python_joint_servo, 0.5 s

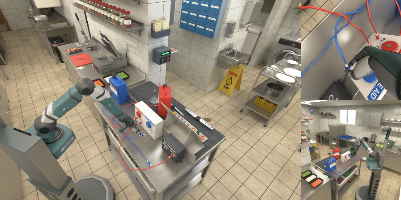R joints 49 48 108 -8 -101, 406 -459 105, -11 -78 -61, 72 36 -59, 4, tips 15 32 124, 16 58 126, 6 45 62. Torso joints 812. Base. Camera -339 -803 1138, 72 26 -64, 34 -94 1
arm.servo_j([0.862, 0.832, 1.889, -0.145, -1.764])
arm.gripper.move(0.004)
arm.move_thumb(0.015, 0.032, 0.124)
arm.move_index(0.016, 0.058, 0.126)
arm.move_middle(0.006, 0.045, 0.062)
torso.move(0.812)
base.move(0.000, 0.000, 0.000)

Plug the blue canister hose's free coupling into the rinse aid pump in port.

arm.servo_j([0.789, 0.855, 1.916, -0.167, -2.049])
arm.gripper.move(0.000)
arm.move_thumb(0.016, 0.042, 0.121)
arm.move_index(0.017, 0.048, 0.122)
arm.move_middle(0.006, 0.044, 0.063)
